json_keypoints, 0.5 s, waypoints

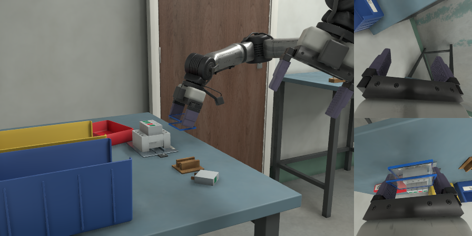R 458 -492 75, 38 0 -92, 0 100 0, 80. L 503 56 242, 39 -15 -91, -74 53 -41, 94. Base. Camera 959 516 360, -42 -87 -24, -90 44 -1
{"right": {"points": [412.5, -492.3, 185.9, 458.4, -542.4, 75.0, 458.2, -442.1, 74.9]}, "left": {"points": [455.5, 74.7, 350.7, 460.4, 86.6, 218.5, 544.9, 26.2, 265.3]}, "base": [0.0, 0.0, 0.000]}

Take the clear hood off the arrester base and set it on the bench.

{"right": {"points": [412.0, -492.2, 133.4, 457.9, -537.4, 22.5, 457.7, -447.0, 22.5]}, "left": {"points": [455.9, 74.8, 350.9, 460.9, 86.7, 218.7, 545.4, 26.3, 265.6]}, "base": [-0.1, 0.0, 0.000]}
